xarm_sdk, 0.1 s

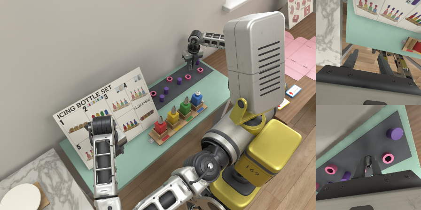R 527 -342 49, 0 0 -100, -39 -92 0, 18. L 320 370 193, 1 0 -100, -5 -100 0, 57. Base. Camera -37 497 947, 43 -43 -79, -70 -71 0
right.set_servo_cartesian([526.7, -341.5, 48.8, -179.9, -0.2, -22.8])
right.set_gripper_position(142)
left.set_servo_cartesian([320.4, 370.3, 193.1, -179.8, -0.4, -2.7])
left.set_gripper_position(443)
base.move(0.0, 0.0, 0.0)

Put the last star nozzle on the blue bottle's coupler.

right.set_servo_cartesian([497.5, -313.1, 73.3, -179.9, 0.0, -22.8])
right.set_gripper_position(3)
left.set_servo_cartesian([320.3, 370.2, 193.1, -179.8, -0.5, -2.7])
